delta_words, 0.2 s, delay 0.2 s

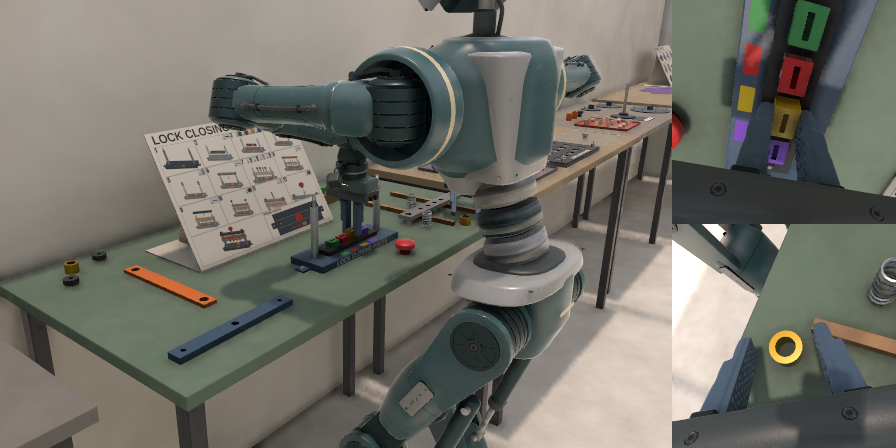R 318 468 1445, -12 70 -70, -99 0 17, 48. L 33 457 1283, 1 100 1, -77 0 64, 19. Base. Camera 502, 0 33 94, 100 0 0

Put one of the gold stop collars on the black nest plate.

R down 15 away 1 tipaway 0 L down 7 close 19 B500500500
